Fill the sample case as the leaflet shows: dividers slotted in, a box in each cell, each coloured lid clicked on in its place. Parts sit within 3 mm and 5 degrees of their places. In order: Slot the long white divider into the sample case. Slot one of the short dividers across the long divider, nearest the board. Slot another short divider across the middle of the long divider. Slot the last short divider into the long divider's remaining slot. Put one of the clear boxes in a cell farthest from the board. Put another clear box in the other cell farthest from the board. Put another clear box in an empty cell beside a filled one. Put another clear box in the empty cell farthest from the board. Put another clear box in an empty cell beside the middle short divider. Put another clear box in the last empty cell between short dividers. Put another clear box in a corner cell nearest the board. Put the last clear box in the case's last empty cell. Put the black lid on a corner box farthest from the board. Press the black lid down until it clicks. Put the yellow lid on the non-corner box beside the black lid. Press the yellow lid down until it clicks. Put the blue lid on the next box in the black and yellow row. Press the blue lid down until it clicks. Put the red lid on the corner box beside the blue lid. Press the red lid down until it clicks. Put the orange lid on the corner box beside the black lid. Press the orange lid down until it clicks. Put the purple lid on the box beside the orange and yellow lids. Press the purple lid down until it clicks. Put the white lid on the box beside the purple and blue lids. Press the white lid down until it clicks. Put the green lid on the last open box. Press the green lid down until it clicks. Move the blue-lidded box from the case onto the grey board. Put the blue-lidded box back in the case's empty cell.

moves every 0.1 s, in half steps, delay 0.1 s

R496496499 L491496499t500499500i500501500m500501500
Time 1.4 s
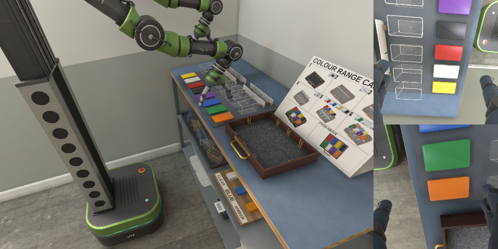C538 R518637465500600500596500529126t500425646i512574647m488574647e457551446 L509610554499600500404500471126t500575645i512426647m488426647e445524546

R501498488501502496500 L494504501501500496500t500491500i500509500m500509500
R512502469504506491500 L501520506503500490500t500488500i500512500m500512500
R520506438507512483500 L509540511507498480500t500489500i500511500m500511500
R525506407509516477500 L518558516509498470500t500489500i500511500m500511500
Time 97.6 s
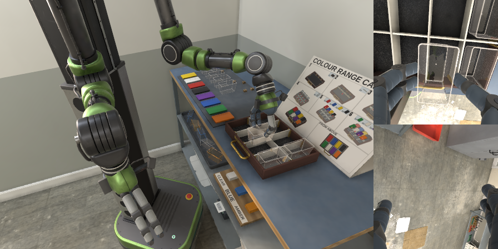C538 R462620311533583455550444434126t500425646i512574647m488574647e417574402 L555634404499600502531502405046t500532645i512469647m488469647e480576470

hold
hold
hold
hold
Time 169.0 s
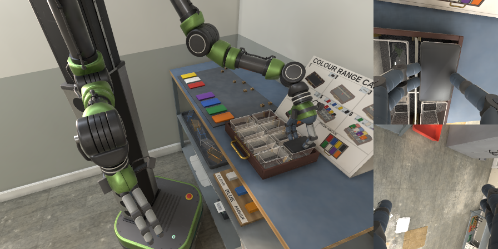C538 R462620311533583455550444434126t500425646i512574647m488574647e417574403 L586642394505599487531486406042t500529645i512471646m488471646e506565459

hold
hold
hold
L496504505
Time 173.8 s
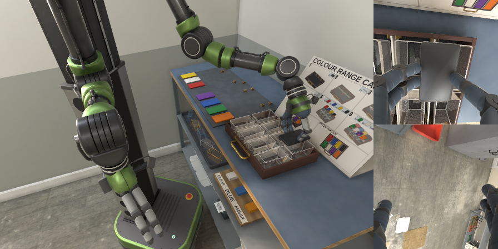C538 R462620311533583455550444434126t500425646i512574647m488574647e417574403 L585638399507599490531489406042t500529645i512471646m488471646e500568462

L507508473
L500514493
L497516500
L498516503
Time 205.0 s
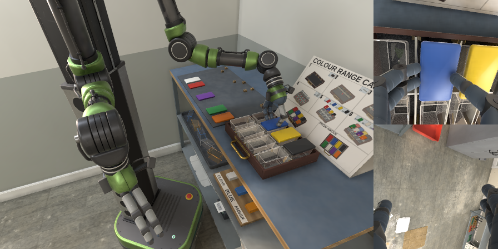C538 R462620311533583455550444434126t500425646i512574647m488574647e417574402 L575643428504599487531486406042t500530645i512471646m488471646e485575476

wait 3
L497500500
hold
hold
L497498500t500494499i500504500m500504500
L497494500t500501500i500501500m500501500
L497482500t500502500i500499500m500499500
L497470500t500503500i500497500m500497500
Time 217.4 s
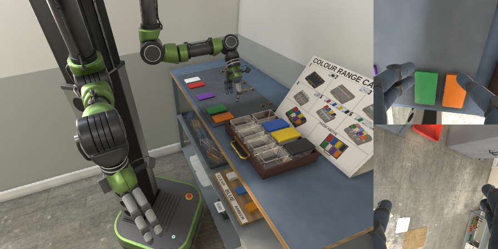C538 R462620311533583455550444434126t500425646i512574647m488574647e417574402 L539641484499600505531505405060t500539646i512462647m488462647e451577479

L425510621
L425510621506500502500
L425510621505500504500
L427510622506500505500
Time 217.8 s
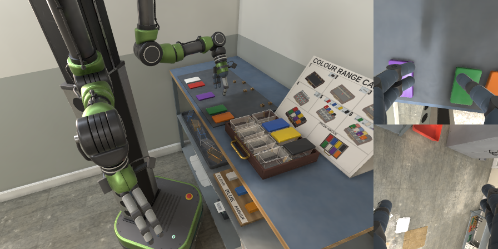C538 R462620311533583455550444434126t500425646i512574647m488574647e417574402 L527642504499600507532507405060t500539646i512462647m488462647e449576473

L425508624
L425510624508500503500
L425510624
L427510622508500503500
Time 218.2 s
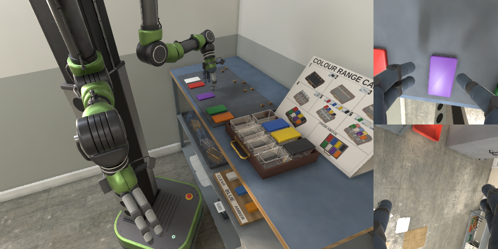C538 R462620311533583455550444434126t500425646i512574647m488574647e417574402 L514644524498600509531510406060t500539646i512462647m488462647e454577471

L428508621
L430508614506500505500
L444506595
L457504570
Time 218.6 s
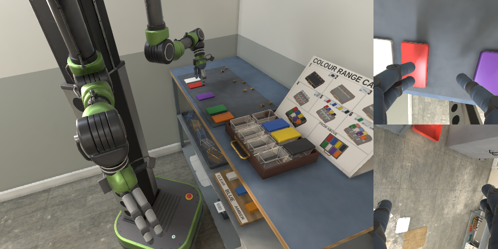C538 R462620311533583455550444434126t500425646i512574647m488574647e417574402 L502646544497599512531512406060t500539646i512462647m488462647e461578477

L475502541
hold
hold
L499498502500500500500
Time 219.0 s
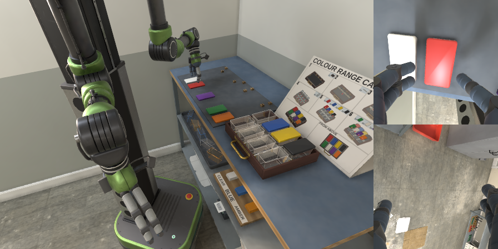C538 R462620312533583455550444434126t500425646i512574647m488574647e417574402 L497646553496599513531514406060t500539646i512462647m488462647e464578482

hold
hold
L498518499496500499500
L498538499492500497500
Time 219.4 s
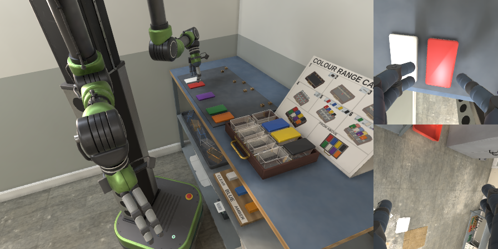C538 R462620312533583455550444434126t500425646i512574647m488574647e417574402 L497646553496599513531514406060t500539646i512462647m488462647e464578482

L500552500486500495500
L500552500484500495500
L499542502484500495500
L499530502486500495500
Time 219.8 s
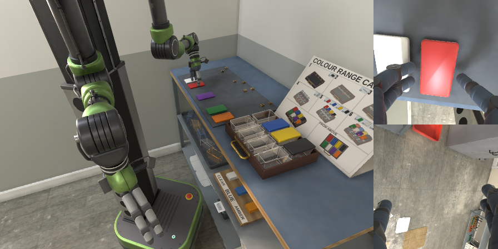C538 R462620312533583455550444434126t500425646i512574647m488574647e417574402 L497654553498600505531506405060t500539646i512462647m488462647e465578486

L499516502491500496500
hold
hold
hold
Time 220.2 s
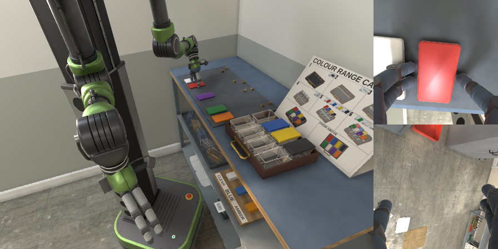C538 R462620312533583455550444434126t500425646i512574647m488574647e417574402 L497657553500600500532500405060t500539645i512462647m488462647e467577491

hold
Lt500495500i500505500m500505500
hold
Lt500495500
Lt500495500i500505500m500505500
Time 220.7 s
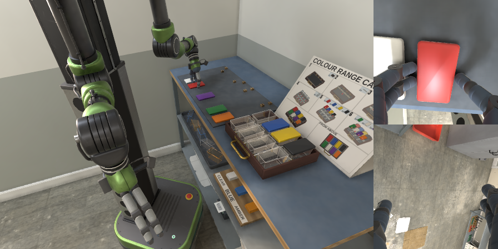C538 R462620312533583455550444434126t500425646i512574647m488574647e417574402 L497657553500600500532500405054t500536646i512465647m488465647e467577491

Lt500499500i500501500m500505500
Lt500497500i500502500m500502500
Lt500492498i500506499m500505499
Lt500487497i500509498m500509498
L500498497502500501500i500510498
L500492497506500502500i500511498m500511498
L500478497512500504500
L500458497523500506500
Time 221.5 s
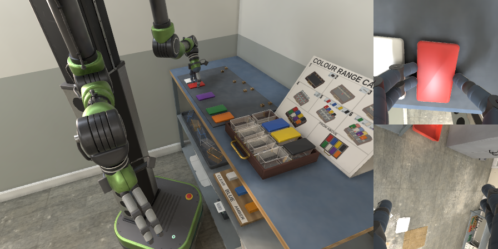C538 R462620312533583455550444434126t500425646i512574647m488574647e417574402 L497657553500600501531501405051t500534645i512466646m488466646e466578490

L499444494527500510500t500489498i500509499m500509499
L500432493530500509500t500489498i500508499m500508499
L506426485529500508500
L515422472524500508500
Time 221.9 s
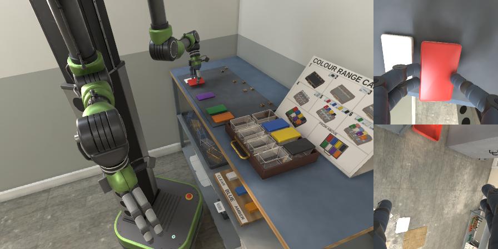C538 R462620312533583455550444434126t500425646i512574647m488574647e417574402 L497650553496599513531514406042t500530644i512471646m488471646e464578482

L534432450518500506500
L552452424508500503500
L567474403497500498500
L576490392486500495500
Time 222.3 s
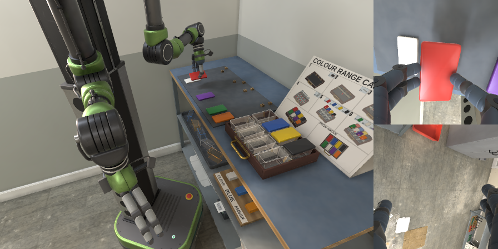C538 R462620311533583455550444434126t500425646i512574647m488574647e417574402 L502637546491596526530528409042t500530645i512471646m488471646e459577473

L576498387477500491500
L579502387468500489500
L579504387462500487500
L579504387458500487500
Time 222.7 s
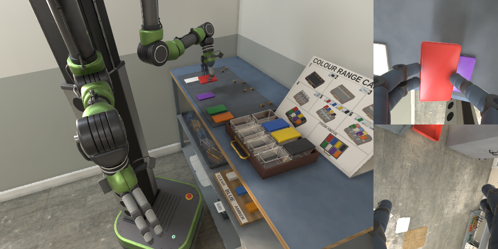C538 R462620311533583455550444434126t500425646i512574647m488574647e417574402 L515636527494598517531518407042t500530645i512471646m488471646e454577471

L579504387462500487500
L580502385473500490500
L580502383483500493500
L580502383489500495500
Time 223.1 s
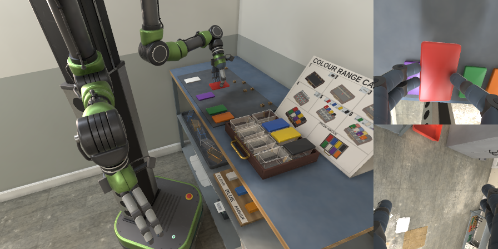C538 R462620312533583455550444434126t500425646i512574647m488574647e417574402 L529637508500600497532497405042t500530645i512471646m488471646e454577475

L580504383491500496500
L582504384
L582504384492500497500
L582504384492500497500
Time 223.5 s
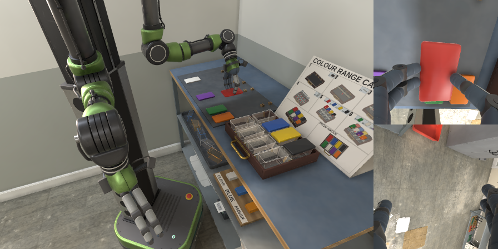C538 R462620311533583455550444434126t500425646i512574647m488574647e417574402 L543637489502600493531492405042t500530645i512471646m488471646e456578479

L582504384492500497500
L582502384494500495500
L573502395494500495500
L559500415
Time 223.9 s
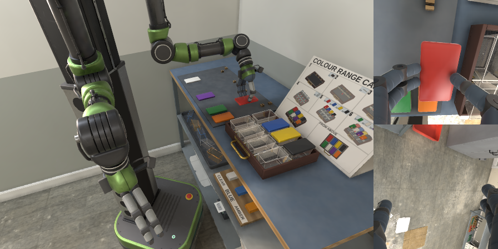C538 R462620311533583455550444434126t500425646i512574647m488574647e417574402 L557638469503599490531489406042t500530645i512471646m488471646e464578482

L539500442
L521500468
hold
hold
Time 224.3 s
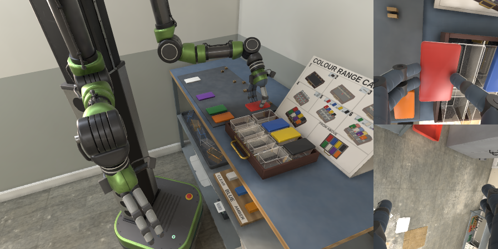C538 R462620311533583455550444434126t500425646i512574647m488574647e417574402 L565638458504599488531488406042t500530645i512471646m488471646e471578482

L499498502498500499500
L499498502
L500498497
L506500477
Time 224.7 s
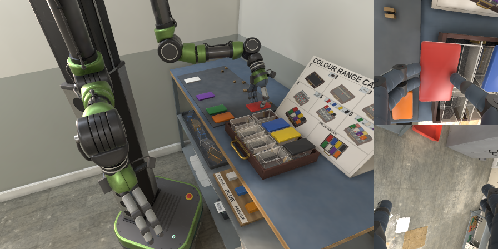C538 R462620311533583455550444434126t500425646i512574647m488574647e417574402 L565638457504599487531487406042t500530645i512471646m488471646e471578482

L513500455
L517500438
L518500434498498499500
L512506452
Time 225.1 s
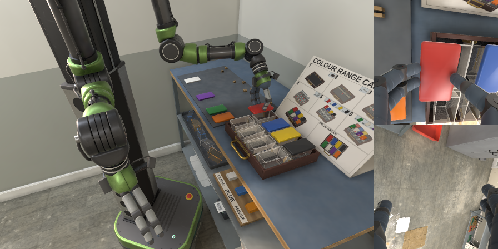C538 R462620311533583455550444434126t500425646i512574647m488574647e417574402 L567639451504599488531487406042t500530645i512471646m488471646e474577481

L506510475
L500516493
L497518500
L499516502
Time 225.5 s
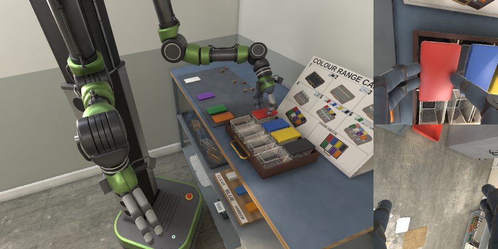C538 R462620311533583455550444434126t500425646i512574647m488574647e417574402 L569640445505599487532486406042t500530645i512471646m488471646e476577480

L499512502
hold
L497504500
hold
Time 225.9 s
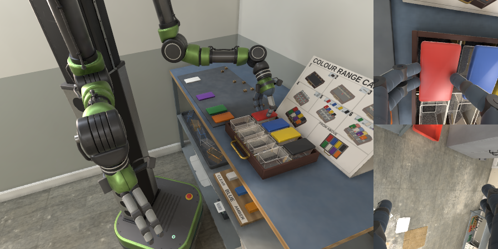C538 R462620311533583455550444434126t500425646i512574647m488574647e417574402 L569643445505599487532486406042t500530645i512471646m488471646e476577480

hold
hold
L497498500t500494499i500504500m500504500
L498494499t500499500i500501500m500501500
L498482499t500502500i500498500m500498500
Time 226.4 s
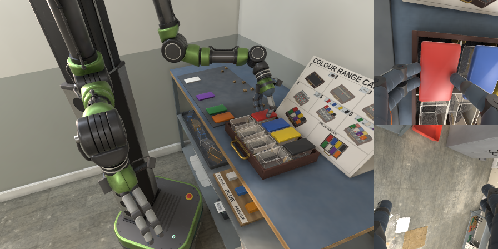C538 R462620311533583455550444434126t500425646i512574647m488574647e417574402 L569643445505599487532486406042t500530645i512471646m488471646e476577480

L499470502t500503500i500497500m500497500
L499472502t500504500i500496500m500496500
Lt500505500i500495500m500496500
Lm500496500
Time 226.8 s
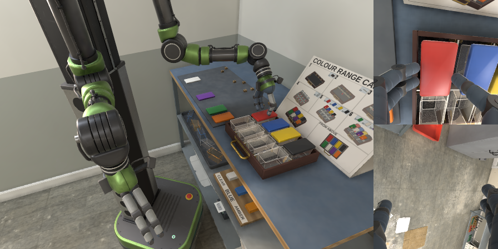C538 R462620311533583455550444434126t500425646i512574647m488574647e417574402 L569640445505599487532486406047t500532645i512468646m488468646e476577480

hold
Lt500502500
hold
L498500499504500501500t500492501i500508501m500508501
L498500496509500501500t500489501i500512501m500512501
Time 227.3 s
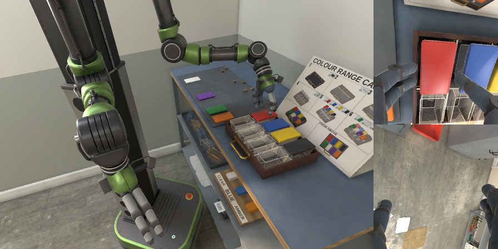C538 R462620311533583455550444434126t500425646i512574647m488574647e417574402 L569639445505599487532486406055t500536645i512465646m488465646e476577480

L499500494512500504500t500489500i500512500m500512500
L500502493514500505500t500488500i500513500m500513500
L499502494514500505500t500498499i500502499m500502499
L500502493514500505500t500499500i500501500m500501500
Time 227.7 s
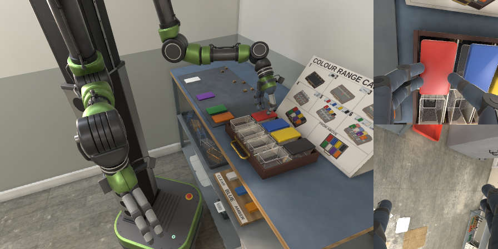C538 R462620311533583455550444434126t500425646i512574647m488574647e417574402 L569639445503600493532492406031t500525645i512477647m488477647e477577480

L501508496512500504500t500496500i500504500m500504500
L500516497t500498500i500503500m500503500
L497528500
L498534503t500500501
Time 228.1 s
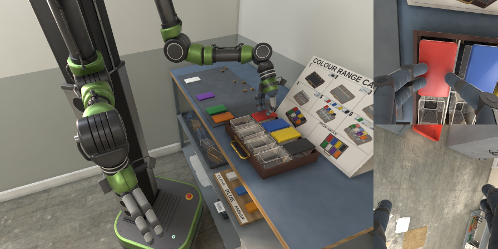C538 R462620311533583455550444434126t500425646i512574647m488574647e417574402 L570640444501600499532499405025t500522645i512480647m488479647e480576479

L496536505t500499500i500501500m500501500
hold
hold
hold
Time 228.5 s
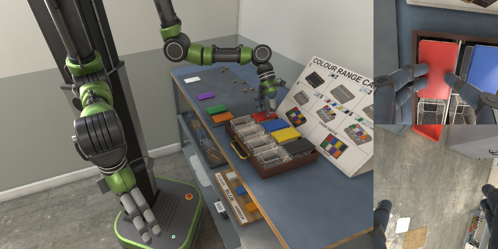C538 R461620311534583455550444434126t500425646i512574647m488574647e417574402 L570642444501600500532499405023t500521645i512481646m488481646e480576478

L498532503
hold
L498528503
L498502503t500504501i500496501m500496501
L495474504t500512501i500487501m500488501
